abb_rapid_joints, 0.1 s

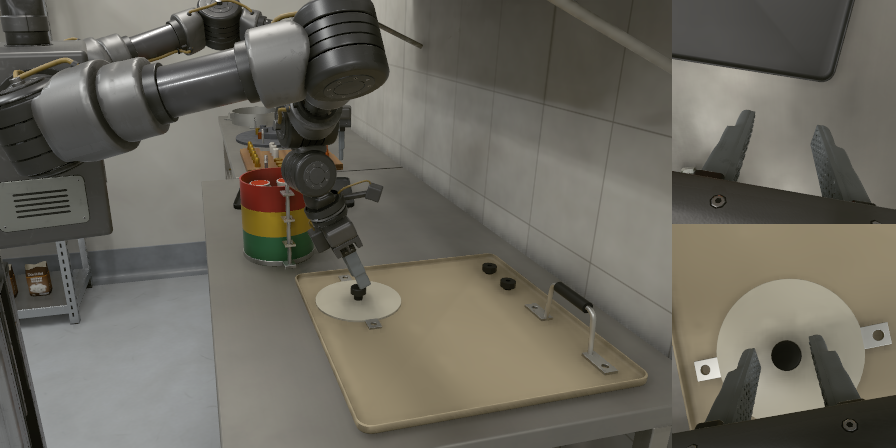R joints 108 27 -126 123 -63 -24 10, 517 -229 56, 40 -6 -91, -14 -99 0, 43. L joints 111 15 -129 60 -71 34 19, 660 262 148, 0 0 -100, 91 -41 0, 49. Torso joints 727. Base. Camera 133 -1055 484, 36 87 -35, 92 -38 0
T_ROB_R: MoveAbsJ [108.3,27.0,-125.6,123.3,-63.0,-24.1,10.2], vmax, fine, tool0;
T_ROB_R: g_MoveTo 42.5;
T_ROB_L: MoveAbsJ [110.9,15.1,-128.5,60.1,-70.8,33.5,19.5], vmax, fine, tool0;
T_ROB_L: g_MoveTo 48.9;
Set_torso [726.5];
Set_base [0.0,0.0,0.0];

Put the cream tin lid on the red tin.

T_ROB_L: MoveAbsJ [110.9,15.2,-128.4,60.4,-70.8,33.1,19.9], vmax, fine, tool0;
Set_base [0.1,0.0,0.0];
